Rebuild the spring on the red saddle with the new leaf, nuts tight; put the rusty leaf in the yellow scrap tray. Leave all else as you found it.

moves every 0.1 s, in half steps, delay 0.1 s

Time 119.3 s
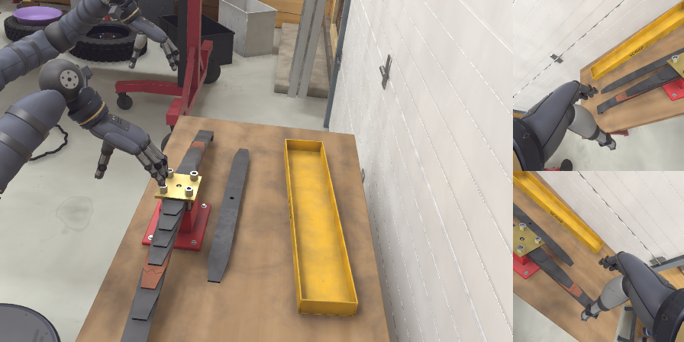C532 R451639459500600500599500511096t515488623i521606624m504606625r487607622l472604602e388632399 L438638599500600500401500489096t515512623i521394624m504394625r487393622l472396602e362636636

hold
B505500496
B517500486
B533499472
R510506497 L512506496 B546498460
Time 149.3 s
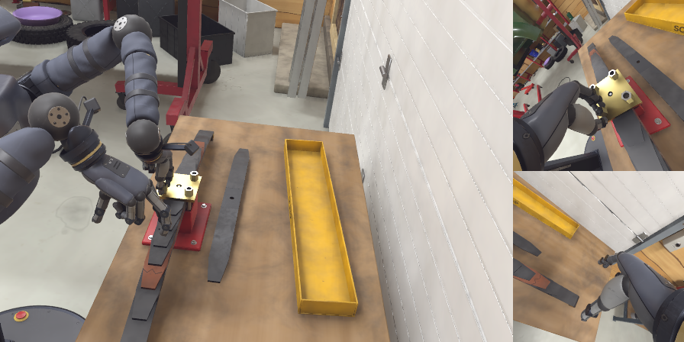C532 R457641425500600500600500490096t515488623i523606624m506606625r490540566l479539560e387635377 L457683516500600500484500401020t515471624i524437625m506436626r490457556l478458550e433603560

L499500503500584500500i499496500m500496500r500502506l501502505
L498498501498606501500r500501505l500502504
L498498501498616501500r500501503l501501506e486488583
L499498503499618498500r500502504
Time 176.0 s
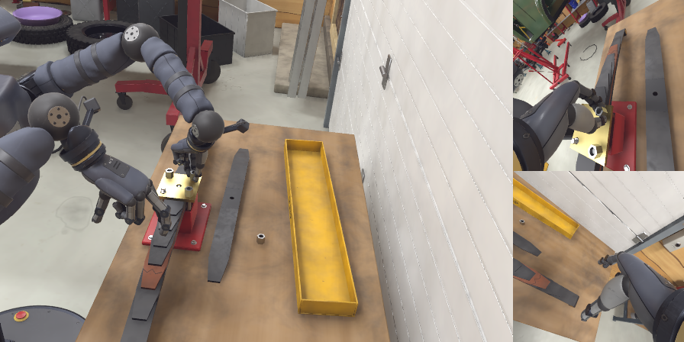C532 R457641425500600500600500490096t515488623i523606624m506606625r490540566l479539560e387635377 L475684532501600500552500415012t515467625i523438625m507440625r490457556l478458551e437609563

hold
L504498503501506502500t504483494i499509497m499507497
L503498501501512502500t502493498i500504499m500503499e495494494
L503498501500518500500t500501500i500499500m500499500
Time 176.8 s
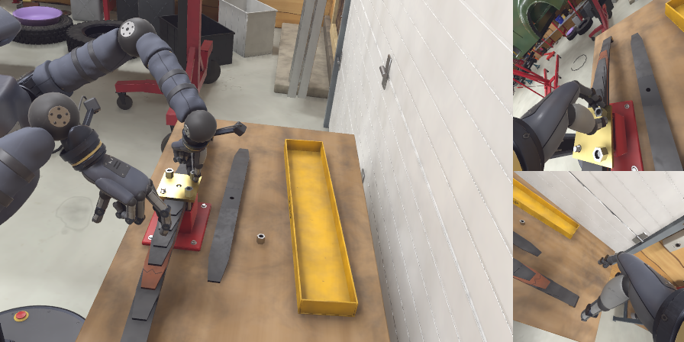C532 R458641425500600500600500490096t515488623i523606624m506606625r490540566l479539560e387635377 L475684533500600500520500402020t515470625i523435625m506436625r490457556l478458551e434605565

L497498499500608500500t500504500m500494500r500501503
L498500501500618500500m500498500r500502507l501502506
L499498503500618500500r500500504l500501504e471480580
L499498503500618500500r500500504l500500503
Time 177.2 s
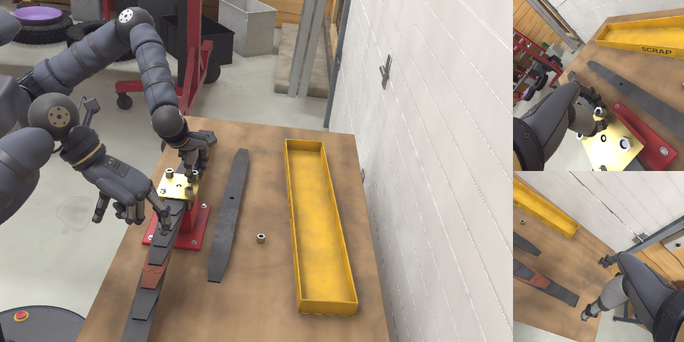C532 R457641425500600500600500490096t515488623i523606624m506606625r490540566l479539560e387635377 L475684533500600500442500419027t515474625i524433625m507432625r490459562l478460556e430602579

L498500501500618500500r500500502l500500502
L498502501500620500500r500500502e473542624
L501500502500618500500
L502500504499608498500r500501501l501500501
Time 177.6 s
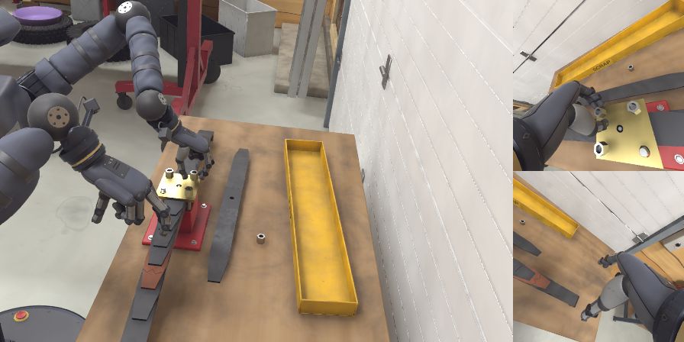C532 R457641425500600500600500490096t515488623i523606624m506606625r490540566l479539560e387635377 L475684533500600501400500503027t515474625i524432625m507432625r490459565l478460558e424609603

L501500502497600499500r500501501e466546584
L501500502498592501500r500501501
L504500503500582500500l500501501
L503500501500578500500e498558537
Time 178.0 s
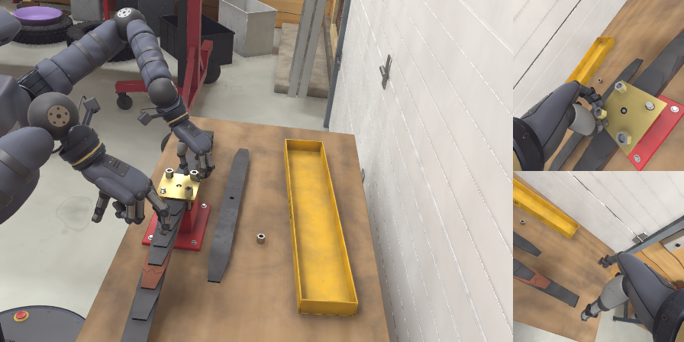C532 R457641425500600500600500490096t515488623i523606624m506606625r490540566l479539560e387635377 L474684533500600500418500557027t515474625i524432625m507432625r490460566l479461559e419618617

L503500501500578500500e511580530
L502502504498580501500e519592520
L502502504500582500500e527594504
L501500502500590500500e540594482
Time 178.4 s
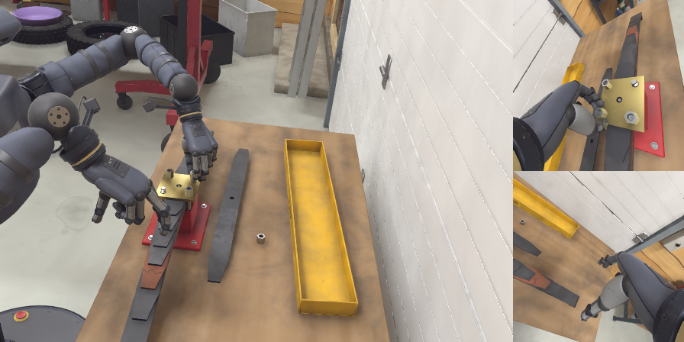C532 R457641425500600500600500490096t515488623i523606624m506606625r490540566l479539560e387635377 L475684533500600500463500593027t515474625i524432625m507432625r490460566l478461560e423635621

L500502500500602500500
L502502499500612500500
L503498496500618500500
L501500497500620500500e560504407
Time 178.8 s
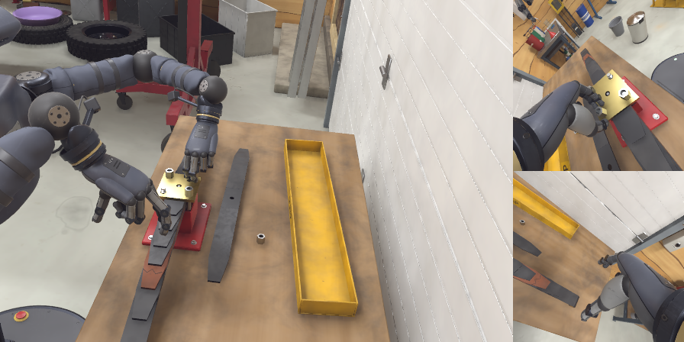C532 R457641425500600500600500490096t515488623i523606624m506606625r490540566l479539560e387635377 L475684533500600500539500592027t515474625i524432625m507432625r490460566l478461560e434646609

L501500497500620500500e554486399
L502498499501620497500
L501498497501622497500e534470400
L499500498502610499500e521446413
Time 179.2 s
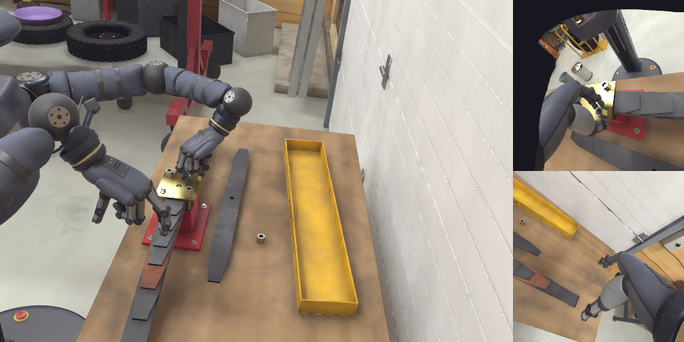C532 R458641425500600500600500490096t515488623i523606624m506606625r490540566l479539560e387635377 L475684533500600499596501528027t515474625i524432625m507432625r490460566l478461560e444643589

L500498500504584498500e509430433
L501498502504552498500e499442458
L501496502502524499500
hold
